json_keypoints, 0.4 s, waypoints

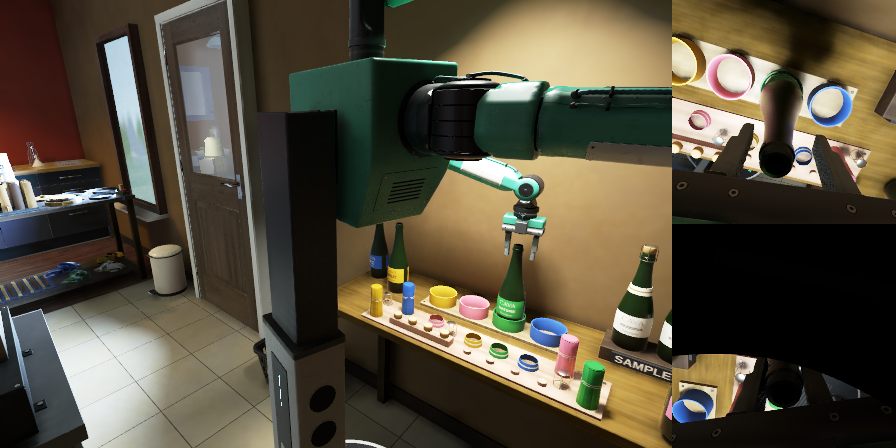R 527 -521 248, 0 1 -100, -79 -61 -1, 31. L 607 -50 256, -1 0 -100, 38 -93 -1, 62. Base. Camera -431 -683 700, 49 82 -30, 85 -52 -2
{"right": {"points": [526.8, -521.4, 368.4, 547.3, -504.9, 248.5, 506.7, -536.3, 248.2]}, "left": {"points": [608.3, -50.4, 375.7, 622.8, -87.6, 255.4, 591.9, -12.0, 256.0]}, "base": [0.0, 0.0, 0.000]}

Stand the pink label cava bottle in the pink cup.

{"right": {"points": [539.8, -470.1, 441.5, 549.2, -464.3, 321.6, 532.9, -476.3, 321.5]}, "left": {"points": [604.0, -32.8, 430.7, 617.3, -70.2, 310.4, 588.8, 6.3, 311.1]}, "base": [0.1, -0.2, 0.000]}
